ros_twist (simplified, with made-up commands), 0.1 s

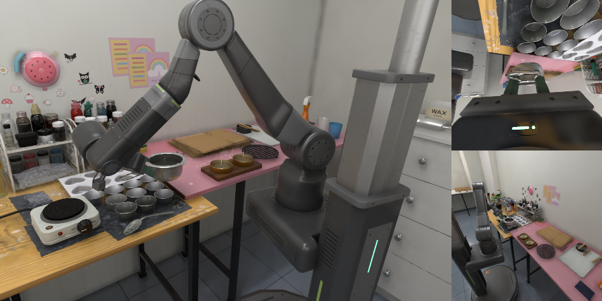R 261 425 911, 47 -60 -65, 77 64 -3, 31. Base. Camera -545 560 1292, 84 -41 -36, -42 -90 5

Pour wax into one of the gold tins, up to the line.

twist: {linear: {x: 0.065, y: -0.189, z: -0.022}, angular: {x: 0.05, y: -0.04, z: -0.42}}
gripper: {position: 0.000}
cmd_vel: {linear: {x: 0.000, y: 0.000}, angular: {z: 0.00}}
